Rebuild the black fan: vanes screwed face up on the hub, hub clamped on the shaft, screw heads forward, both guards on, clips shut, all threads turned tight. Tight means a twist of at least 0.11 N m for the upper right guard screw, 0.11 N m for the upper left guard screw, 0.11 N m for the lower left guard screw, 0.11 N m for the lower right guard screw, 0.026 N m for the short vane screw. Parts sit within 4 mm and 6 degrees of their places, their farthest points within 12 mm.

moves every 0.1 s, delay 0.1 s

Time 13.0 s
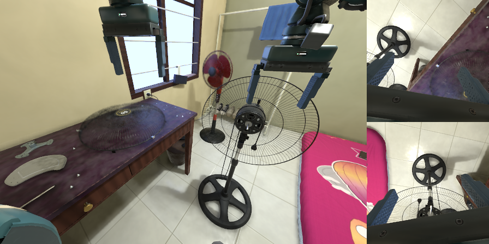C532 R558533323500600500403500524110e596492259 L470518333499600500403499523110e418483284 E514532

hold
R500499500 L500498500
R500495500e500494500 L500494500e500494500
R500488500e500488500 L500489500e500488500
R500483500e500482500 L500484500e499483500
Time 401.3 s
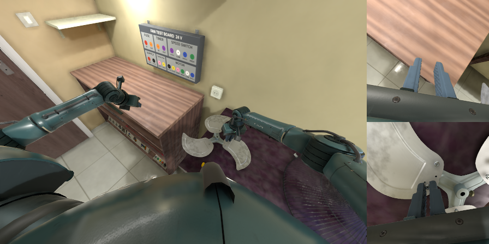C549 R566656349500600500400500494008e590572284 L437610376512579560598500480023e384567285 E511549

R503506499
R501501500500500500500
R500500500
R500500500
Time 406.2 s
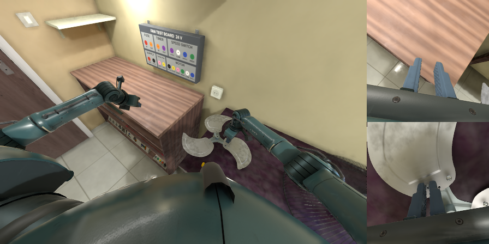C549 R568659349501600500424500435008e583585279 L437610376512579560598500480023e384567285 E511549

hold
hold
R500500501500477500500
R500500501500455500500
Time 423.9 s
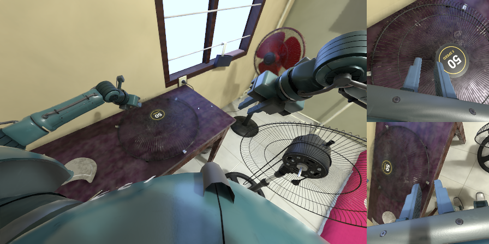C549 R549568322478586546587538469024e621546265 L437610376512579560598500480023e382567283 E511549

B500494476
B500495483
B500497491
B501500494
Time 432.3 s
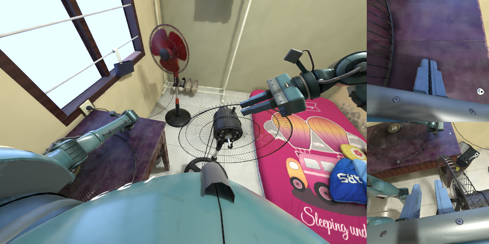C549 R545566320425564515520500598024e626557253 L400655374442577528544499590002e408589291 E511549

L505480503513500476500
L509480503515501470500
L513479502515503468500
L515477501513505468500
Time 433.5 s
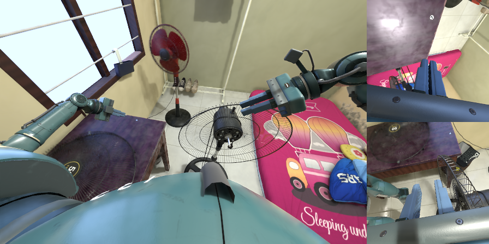C549 R545566320425564516520500598024e626557253 L415625372549577541518445581002e384575277 E511549

L514475491473508481500
L511478492476506485500
L508484494482504489500
L504492496490503494500
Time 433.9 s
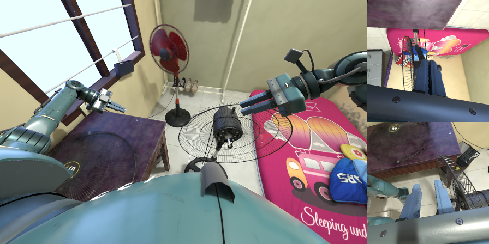C549 R545566320425564516520500598024e626557253 L421612369576565504516475596002e393573292 E511549

L502497498496501498500
L500500499
hold
hold
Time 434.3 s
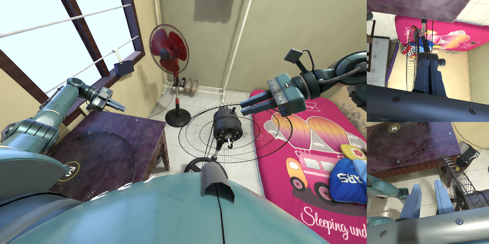C549 R545566320425564516520500598024e626557253 L422610367579561497517483597002e396571296 E511549

hold
B499500503
B494499513
B488498526
B482497540
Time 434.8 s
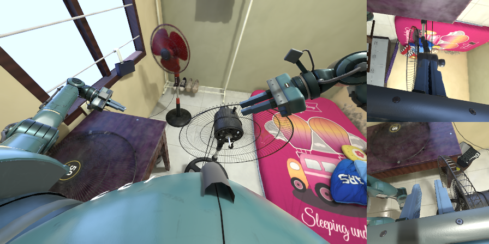C549 R545566319425564515520500598024e625557253 L422610367579562497517483597002e396571296 E511549

B477496552
B472494562
B469493570
B467493574
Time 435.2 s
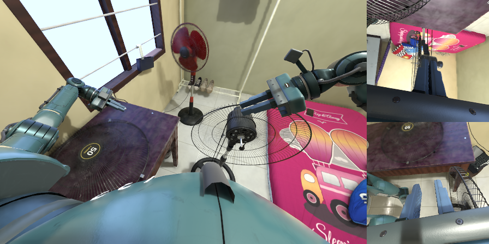C549 R545566320425564515520500598024e626557253 L422610367579561497517483597002e396571296 E511549

B466493577
B466493575
B468493573
B470494567
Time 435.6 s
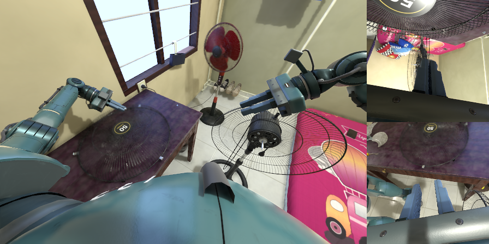C549 R545566320425564515520500598024e626557253 L422610367579561497517483597002e396571296 E511549

B475495558
B479496547
B485497535
B491498521
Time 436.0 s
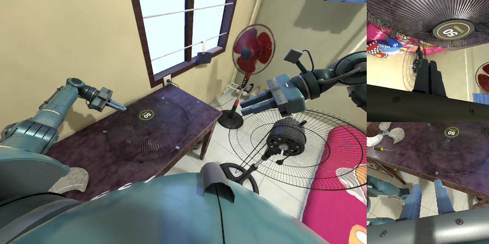C549 R545566320425564515520500598024e625557254 L422610368579561497517483597002e395572294 E511549

B497499509
B500501505
B501503511
B500504520
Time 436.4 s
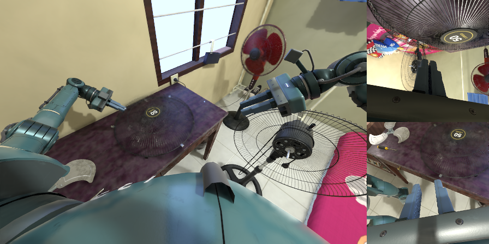C549 R545566320425564516520500598024e625557253 L422610368579561497517483597002e396572296 E511549

B500506528
B500507535
B501508543
B501510549
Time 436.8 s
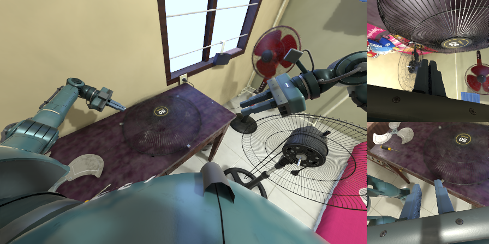C549 R545566320425564516520500598024e625557255 L422610368579562497517483597002e395571295 E511549

B500511555
B500512561
B501513567
B501514571
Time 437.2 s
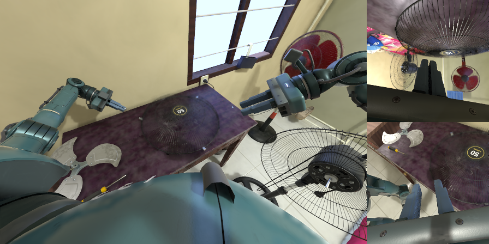C549 R545566320425564515520500598024e626557253 L422610367579561497517483597002e396571296 E511549

B501515576
B500516579
B500516582
B500517584
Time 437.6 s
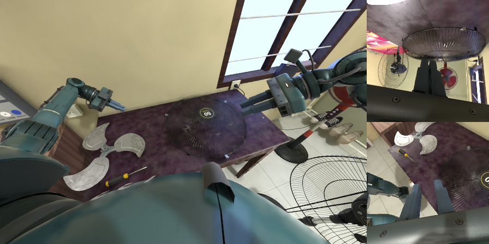C549 R545566320425564515520500598024e625557253 L422610367579561497517483597002e396571296 E511549

B501517585
B501517585
B501517586
B500516585
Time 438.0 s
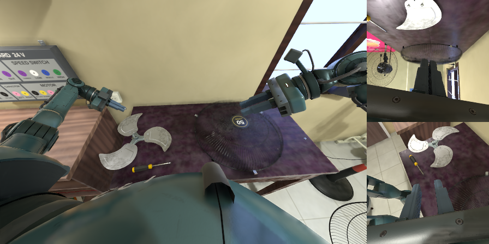C549 R545566320425564515520500598024e625557253 L422610367579561497517483597002e396571296 E511549

B500516584
B501516581
B501516578
B501515574
